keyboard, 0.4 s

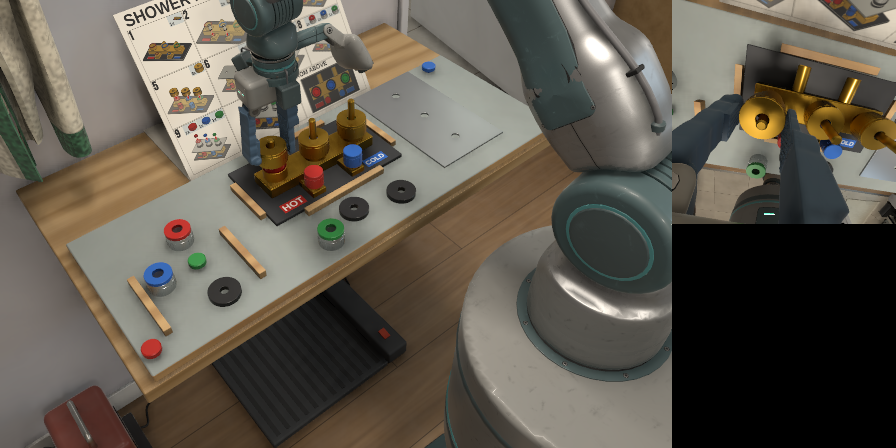R -110 668 808, 0 100 0, 83 0 55, 50. Camera 773, -3 73 68, 100 4 0

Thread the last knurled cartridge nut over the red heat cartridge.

> d3 f14 s7 e17 x11
